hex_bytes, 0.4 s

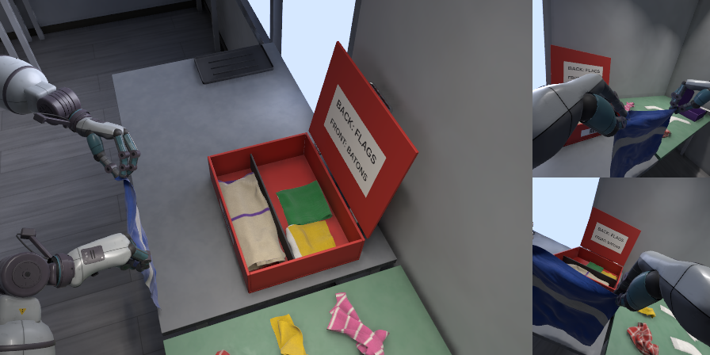R -298 936 508, 26 93 27, 89 -34 31, 0, tips 19 49 154, 31 63 155, 5 63 154. L -380 928 761, 31 61 -72, -93 35 -11, 0, tips 21 -52 151, 30 -69 154, 6 -70 152. Base. Camera 1254, 0 78 63, 100 0 0

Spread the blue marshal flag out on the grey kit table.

8047E37D27E97C3808FFF80080080080080080080080080080283580881C7FB7DDFFF800800800800800800800800800800800800
